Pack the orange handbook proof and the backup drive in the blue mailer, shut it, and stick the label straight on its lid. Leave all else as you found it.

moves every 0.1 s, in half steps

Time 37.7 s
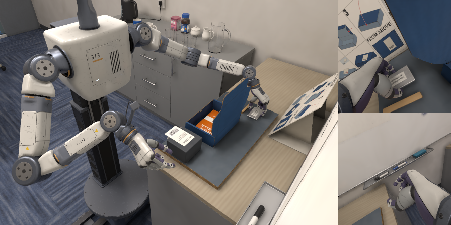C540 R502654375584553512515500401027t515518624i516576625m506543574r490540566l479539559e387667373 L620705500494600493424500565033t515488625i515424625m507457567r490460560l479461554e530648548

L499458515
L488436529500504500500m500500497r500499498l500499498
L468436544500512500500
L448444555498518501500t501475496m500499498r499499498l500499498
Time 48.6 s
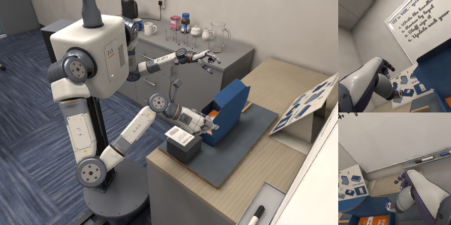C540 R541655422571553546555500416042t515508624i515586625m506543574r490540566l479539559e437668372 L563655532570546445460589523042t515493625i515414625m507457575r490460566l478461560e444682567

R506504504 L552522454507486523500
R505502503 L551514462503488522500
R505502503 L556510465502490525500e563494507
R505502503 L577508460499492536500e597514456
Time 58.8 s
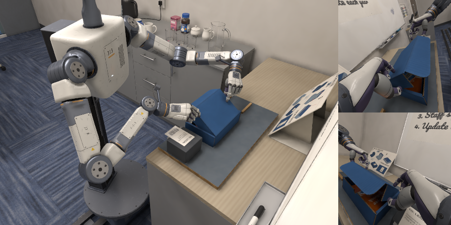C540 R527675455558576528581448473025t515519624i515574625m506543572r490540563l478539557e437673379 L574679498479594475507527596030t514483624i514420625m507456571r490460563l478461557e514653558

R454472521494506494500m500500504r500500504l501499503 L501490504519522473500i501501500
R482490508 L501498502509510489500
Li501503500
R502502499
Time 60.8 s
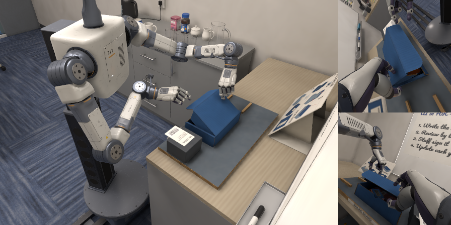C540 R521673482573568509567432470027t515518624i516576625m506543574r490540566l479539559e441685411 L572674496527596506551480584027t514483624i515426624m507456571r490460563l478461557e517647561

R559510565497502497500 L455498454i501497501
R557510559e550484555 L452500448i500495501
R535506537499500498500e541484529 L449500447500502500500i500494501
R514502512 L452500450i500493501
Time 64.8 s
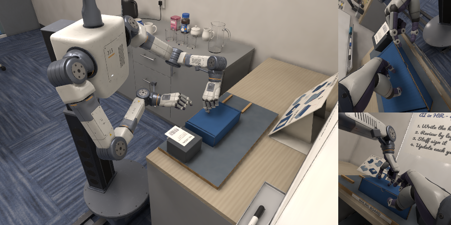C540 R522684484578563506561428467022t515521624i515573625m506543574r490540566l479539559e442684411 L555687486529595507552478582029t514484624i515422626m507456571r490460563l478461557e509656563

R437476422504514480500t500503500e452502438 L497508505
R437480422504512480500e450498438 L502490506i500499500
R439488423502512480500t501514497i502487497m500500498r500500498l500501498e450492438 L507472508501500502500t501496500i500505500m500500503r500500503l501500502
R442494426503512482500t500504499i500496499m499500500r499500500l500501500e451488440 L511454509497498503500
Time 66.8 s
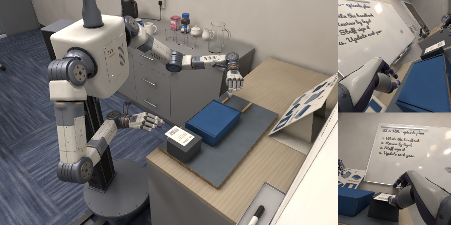C540 R492680445593537492529416454017t515525624i515569625m506543574r490540566l479539559e417678381 L577671490494578437508563577000t515464624i516443626m507457574r490460566l479461559e508660557

Lt499498500i500500499m499500500
Li500499500
L501500502
R502502499
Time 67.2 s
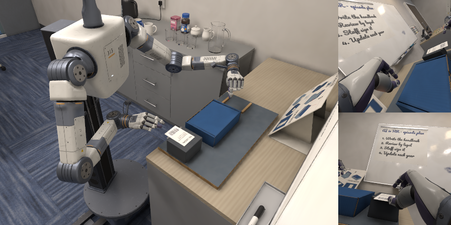C540 R492680445593537492529416454017t515525624i515569625m506543574r490540566l479539559e417678381 L577671489494577436507564576000t515463624i516444625m506456574r490460566l479461559e508661557

R510516497
R517530494499500498500 Lm501500500
R523534493
R523530494
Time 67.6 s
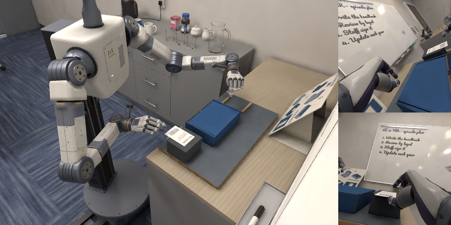C540 R495685444593536492528416454017t515525624i515569625m506543574r490540566l479539559e418678381 L577671490494577436507564576000t515462624i516443626m506456574r490460566l479461559e508661557

R525522494
R525514494
R526508496
R522506497
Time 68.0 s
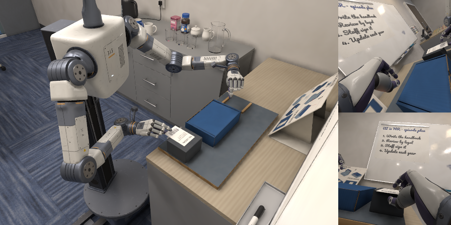C540 R500688443593536492528416454017t515525624i515569625m506543574r490540566l479539559e420678382 L577671490494577436507564576000t515462624i516443626m507456574r490460566l479461559e508661557

R514504498
hold
hold
Rt501506500i500495500
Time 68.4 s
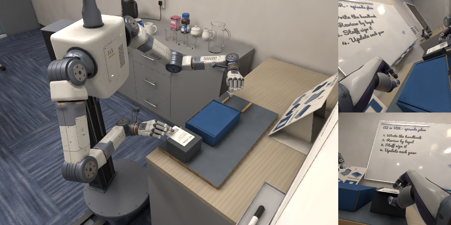C540 R502689443593536492529416454017t515525624i515569625m506543574r490540566l479539559e421678382 L577671490494577436507564576000t515462624i516443626m507456574r490460566l479461559e508661557

R500500500
Rt500506500
Rt500505500i500495500
Rt500504500i500495500
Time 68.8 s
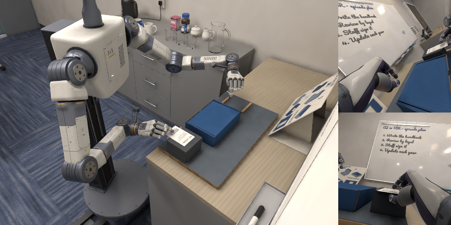C540 R502689443593536492529416454008t515531624i515564625m506543574r490540566l479539559e421678382 L577671490494577436507564576000t515462624i516443626m507456574r490460566l479461559e508661557

Rt500504500i500495500
Rt500504500i501495500
Rt500504500i501495500
Rt500505500i501495500
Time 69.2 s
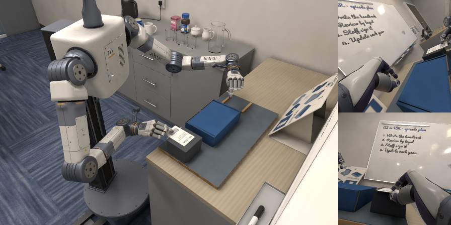C540 R502689443593536492529416454000t515537625i516557626m506543574r490540566l479539559e421678382 L577671490494577436507564576000t515462624i516443626m507456574r490460566l479461559e508661557

Rt499505500i500495500
Rt499505500i500495500
Rt500501499i500497499
Rt501505498i501494498m500500499r500500499
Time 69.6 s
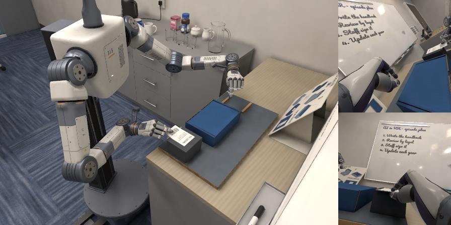C540 R502689443593536492528416454000t514539625i516553626m506543574r490540566l479539559e421678382 L577671490494577436507564576000t515462624i516443626m507456574r490460566l479461559e508661557

Rt502509496i502490495m500500497r500500497l500500497
Rt502513496i502491496l501500497
Rm500500497r500500497
Rt501510497m500500497r500500497l501501498
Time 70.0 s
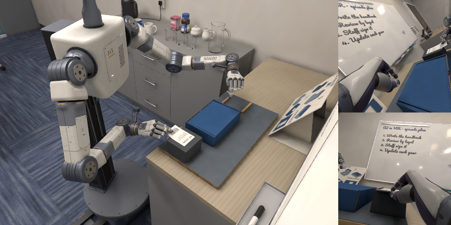C540 R502689443593536492528416454000t515542624i517554626m506543571r490540562l479539556e421678382 L577671490494577436507564576000t515462624i516443626m507456574r490460566l479461559e508661557

Ri501489496m500500497l500500498
Ri501489495m500500497r500500497l500500498
Rm500500497r500500497l500500498
R498490501
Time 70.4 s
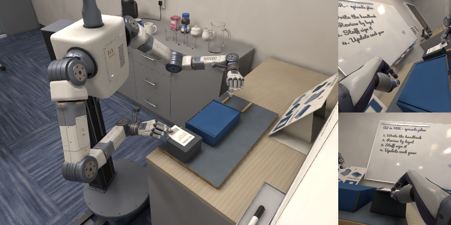C540 R502689443593536492528416454000t515542624i516553625m506544567r490540559l479540554e421678382 L577671490494577436507564576000t515462624i516443626m507456574r490460566l479461559e508661557

R497472503i502489496m500500497r500501497l500501498e507496496
R496448508e511494494
R497428511t503509497m500500497l500501498e511496494
R506416513e515500501
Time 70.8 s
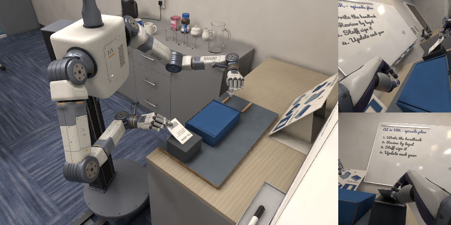C540 R502677445593536492529416454000t515542624i517552625m506544564r490541557l478541552e423677381 L577671490494577436507564576000t515462624i516443626m507456574r490460566l479461559e508660557

R518414517m500501498r499501499l500501499e526504510
R538430526e540508525
R558458536e553510540
R576484547r500502499e563512551 L500500500
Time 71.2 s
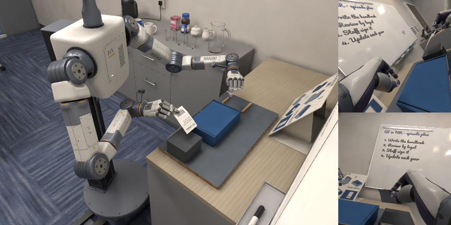C540 R511665451593536492529416454000t515542624i517552625m506545563r490542556l478542551e431679386 L577671490494577436507564576000t515462624i516443626m507456574r490460566l479461559e508660557

R589498553500498500500
R594506556
R594508556500498500500
R594510556e565496563
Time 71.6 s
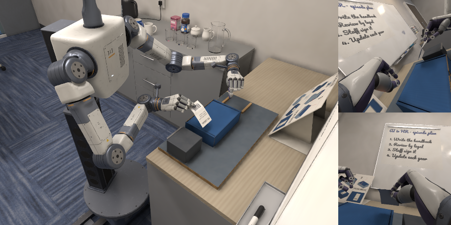C540 R530666462593536493529416454000t515542624i517552625m506545563r490543555l478542551e444680399 L577671490494577436507564576000t515462624i516443626m507456574r490460566l479461559e508661557

R594508556500498500500e567490562
R596508557e563486564
R596510555e558482567
R573508543500498500500
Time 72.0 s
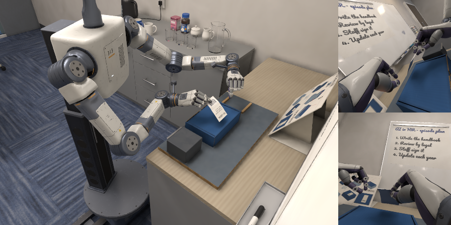C540 R549668473593536493529416454000t515542624i517552625m506545563r490543555l478542551e457678413 L577671490494577436507564576000t515462624i516443626m507456574r490460566l479461559e508661557

R537504522
hold
hold
hold
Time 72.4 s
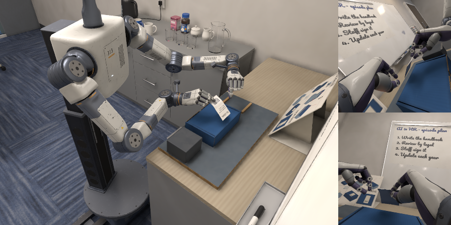C540 R552668475593536494529416454000t515542624i517552625m506545563r490543555l478542551e460676416 L577671489494577436507564576000t515462624i516443626m507456574r490460566l479461559e508661557

R496518506 L490510489
R490536509502500499500 L479520475
R487542511504500499500 L470524468
R488538508504502501500 L470524468
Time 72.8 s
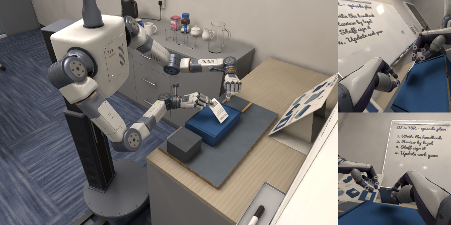C540 R550675476593536494529417453000t515542624i517552625m506545563r490543555l478542551e458678418 L573675485494577436507564576000t515462624i516443626m507456574r490460566l479461559e506664556

R490530508506502504500 L471524469500498500500
R492524507506500506500 L474524471
R494522506507500508500e501500502 L472524471
R495520504507500508500e506496498 L472524471
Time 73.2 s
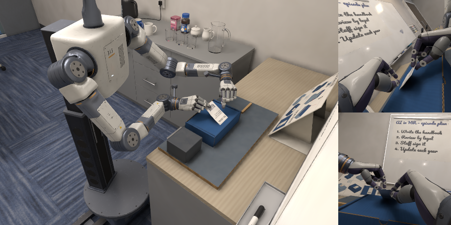C540 R548680478592540495532420449000t515542624i517552625m506545563r490543555l478542551e456679420 L567680479494577436507564576000t515462624i516443626m507456574r490460566l479461559e501668555

R497522503508500510500e508496498 L471524476
R496526501508500510500e506496498 L472524480
R499526503508500510500e506496498 L473524481
R499526503507500508500e504496499 L474524483
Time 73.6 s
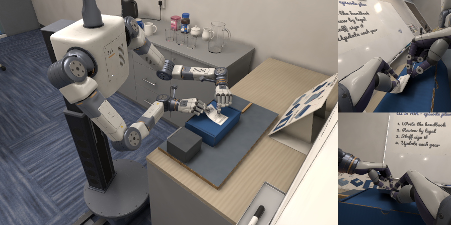C540 R548685478589546498538425445000t515542624i517552625m506545563r490543555l478542551e457678419 L561685474494577436506564576000t515462624i516443626m507456574r490460566l479461559e496672555

R500516500t503510496i501492497e504498499 L480520490
R500506500501500504500 L488516495
R500500500501500502500 L496512499
L498510501
